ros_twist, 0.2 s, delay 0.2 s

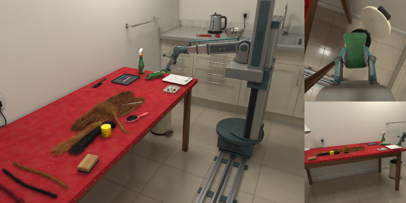R 764 30 725, 44 18 -88, 36 -93 0, 43. Base. Camera -279 2167 1539, 44 -78 -44, -87 -48 -2

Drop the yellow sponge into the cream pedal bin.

twist: {linear: {x: 0.022, y: 0.000, z: -0.234}, angular: {x: 0.01, y: -0.01, z: -0.29}}
gripper: {position: 0.041}
cmd_vel: {linear: {x: 0.000, y: 0.000}, angular: {z: 0.00}}
